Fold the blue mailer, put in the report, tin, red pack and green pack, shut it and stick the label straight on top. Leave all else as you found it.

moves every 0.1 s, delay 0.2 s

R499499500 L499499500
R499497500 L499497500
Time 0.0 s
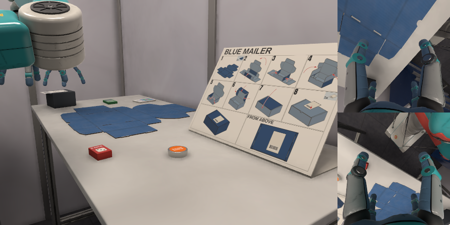C512 R414515417499600500467499594126t500427623i572500623m500572623r428500623e452492364 L392527521499600499534499406126t500573623i573500623m500427623r427500623e323490534

R499491499e500490498 L499491500e500493500
R499484499e500481496 L499484499e500486500
R499479499e499475496 L499478499e500481500
R499475500e498473497 L499475500e501480500
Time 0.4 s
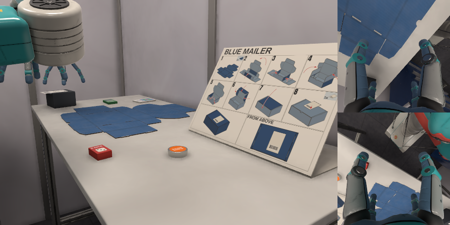C512 R414512417499600500467499594126t500427623i572500623m500572623r428500623e452490364 L392524521499600499534499406126t500573623i573500623m500427623r427500623e323489534

R499472500e498471498 L500472500e502480500
R499475500e498475498 L500475499e501481500
R500481499e499481498 L499481499e500484500
R500483499e499483498 L499483500e499485501
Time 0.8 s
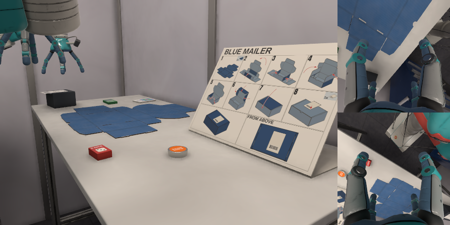C512 R414502417499600500467499594126t500427623i572500623m500572623r428500623e451478362 L392514521499600499534499406126t500573623i573500623m500427623r427500623e324481534

R499479500e499479499 L500479500e500482500
R499479500e499479499 L500479500e500482500
R499480500e499480499 L499480500e500483500
R500482500e500482499 L499482500e499483500
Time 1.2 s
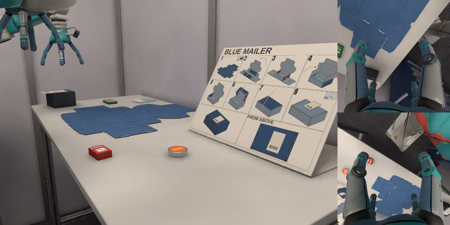C512 R414494417499600500467500594126t500427623i572500623m500572623r428500623e451469362 L392506521499600499534499406126t500573623i573500623m500427623r427500623e324473534

R500480500e500479498 L499480500e499481500
R499478499e499477498 L500477499e500479500
R499480499e499480499 L500480499e500482500
R499483500e500483499 L499483500e500484500
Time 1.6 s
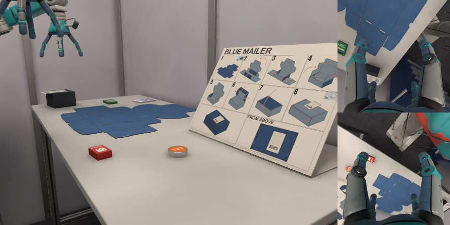C512 R414485417499600500467499594126t500427623i572500623m500572623r428500623e451460361 L392497521499600499534500406126t500573623i573500623m500427623r427500623e324465534

R500486500e500484499 L499486500e498483500
R499492500e501490499 Le498488500
hold
hold
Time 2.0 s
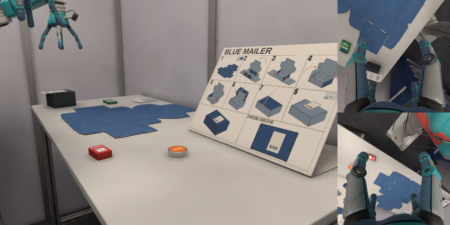C512 R414479417499600500467500594126t500427623i572500623m500572623r428500623e450451360 L392491521499600499534500406126t500573623i573500623m500427623r427500623e324456534

hold
hold
hold
B497500496
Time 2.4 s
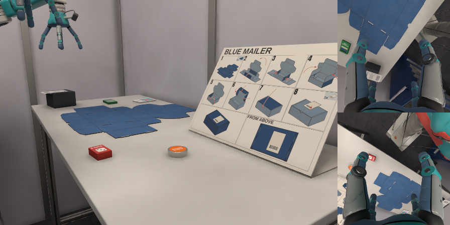C512 R414479417499600500467500594126t500427623i572500623m500572623r428500623e451451360 L392491521499600499534499406126t500573623i573500623m500427623r427500623e324456534

B491500487
R498498499 B483500474
L497497498 B474500462
R497498498 L498497498 B467500451
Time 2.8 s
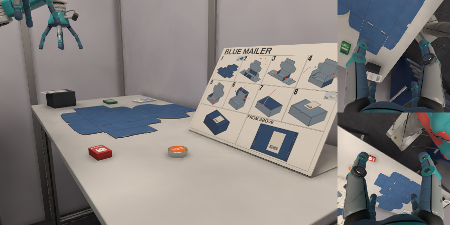C512 R413479416499600500469499595126t500427623i572500623m500572623r428500623e448451359 L393491520499600499532499405126t500573623i573500623m500427623r427500623e324456533

B460499439
R500499499 B455499427
L500499500 B451499416
B447499407
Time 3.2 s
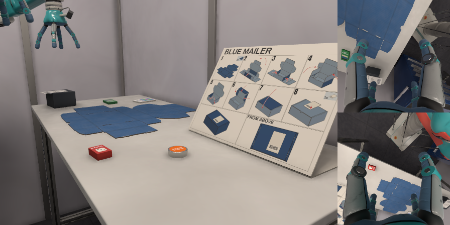C512 R400479405499600500480499598126t500427623i572500623m500572623r428500623e431451345 L393491510499600499520499402126t500573623i573500623m500427623r427500623e327457533

B445498400
L499498499 B446497396
R500499499500501500500 B448496396
R501499499 B450496398
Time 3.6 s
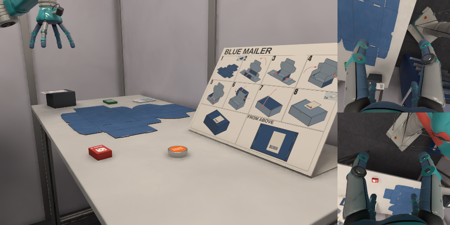C512 R380479390499600501500499600126t500427623i572500623m500572623r428500623e400451326 L394491495499600500500500400126t500573623i573500623m500427623r427500623e333457530

B454495402
B459494410
B464492419
B471491428
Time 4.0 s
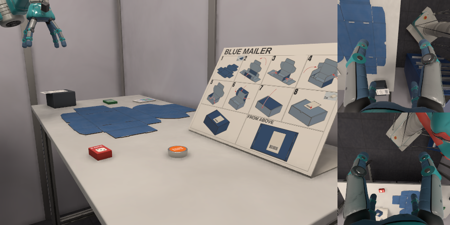C512 R359479378500600501521499598126t500427623i572500623m500572623r428500623e365451312 L394491478499600500480500402126t500573623i573500623m500427623r427500623e342457526

R501499501 L500499501 B479490439
R502499501500499500500 B487489451
B494489466
L501500500 B498489488
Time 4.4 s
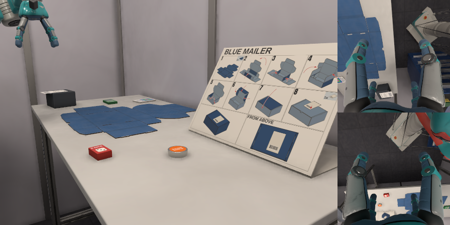C512 R348479374500600501532499595126t500427623i572500623m500572623r428500623e343451307 L394491469499600500469500405126t500573623i573500623m500427623r427500623e348457521

R501499502 L500500503 B499488509
R498498503 B499488526
L496497502 B499488540
B499489549
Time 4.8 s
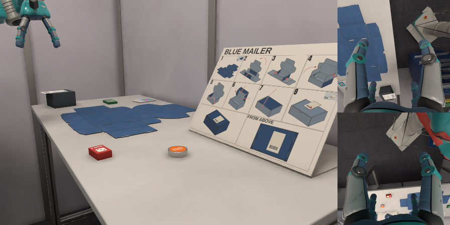C512 R348479372499600501534499594126t500427623i572500623m500572623r428500623e339451305 L396491466499600500467499406126t500573623i573500623m500427623r427500623e352457519

B499491557
R501500501 L500500501 B499492565
B499494569
B500496569
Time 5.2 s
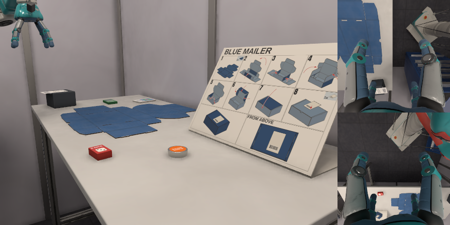C512 R349479381499600501519499598126t500427623i572500623m500572623r428500623e349451312 L382491482499600500481499402126t500573623i573500623m500427623r427500623e333456527

L500499500 B501498573
B501499581
B502501584
R498498500 B502504581
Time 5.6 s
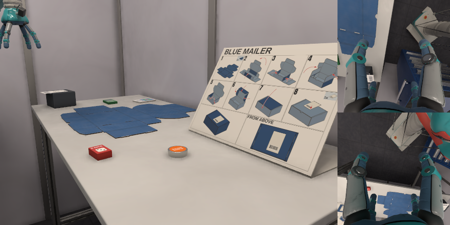C512 R348479395499600501498499600126t500427623i572500623m500572623r428500623e362451327 L359491501499600499502499400126t500573623i573500623m500427623r427500623e302456534

L500499500 B502507578
B502508577
B502511572
B501513564
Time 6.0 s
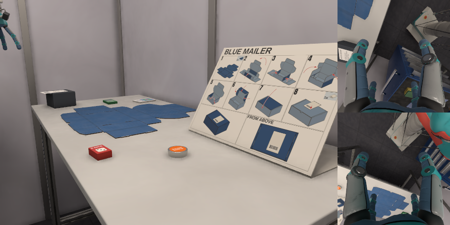C512 R344479412499600500472499596126t500427623i572500623m500572623r428500623e377451353 L327491516499600499529499404126t500573623i573500623m500427623r427500623e259456532

R500499500 B501515556
L501499500 B500517547
B499518538
B498520530
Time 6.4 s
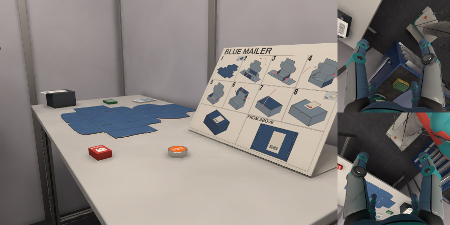C512 R340479422499600500456499590126t500427623i572500623m500572623r428500623e382451367 L306491522499600499544499410126t500573623i573500623m500427623r427500623e239456527

B498521524
B497522517
L500499500 B499523508
L500498499 B507523506
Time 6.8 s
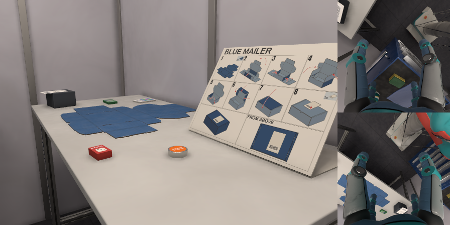C512 R339479426499600500449499586126t500427623i572500623m500572623r428500623e385451377 L297491523499600499551499414126t500573623i573500623m500427623r427500623e227456522

B520524498
R503500502 B533523484
L506501502 B544522480
B553520479
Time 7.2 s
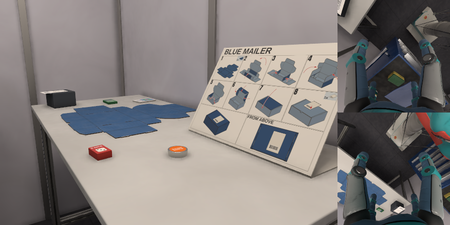C512 R343479433500600500445499584126t500427623i572500623m500572623r428500623e392451387 L296491528500600499555499417126t500573623i573500623m500427623r427500623e228456524

B559519479
B561518479
B560518479
B556517478
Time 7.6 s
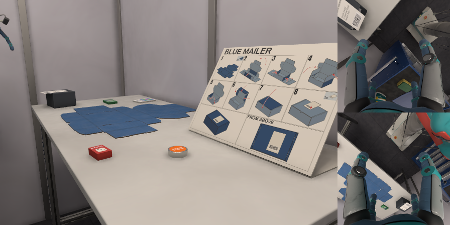C512 R361479445499600500445499584126t500427623i572500623m500572623r428500623e407451397 L315491540500600499555499417126t500573623i573500623m500427623r427500623e243456534

B548516477
B538516477
B525515477
B512515477
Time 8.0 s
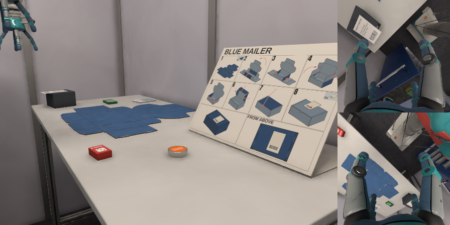C512 R381479459499600500445499583126t500427623i572500623m500572623r428500623e430451412 L334491554499600499556499417126t500573623i573500623m500427623r427500623e264456549

hold
hold
hold
hold
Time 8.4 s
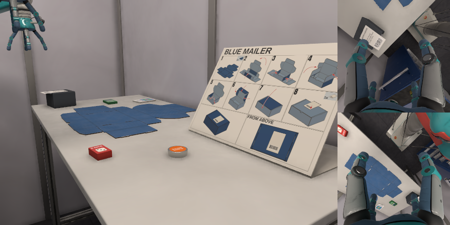C512 R385479458499600500448499585126t500427623i572500623m500572623r428500623e432451410 L341491555499600499553500415126t500573623i573500623m500427623r427500623e271456553

hold
hold
hold
hold
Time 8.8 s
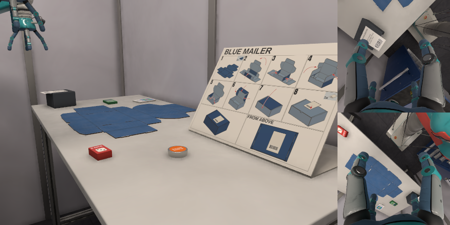C512 R385479458499600500448499586126t500427623i572500623m500572623r428500623e432451410 L342491555499600499552500415126t500573623i573500623m500427623r427500623e272456553

B500500500
R499499500
R499500503502502501500
R500501506504504501500
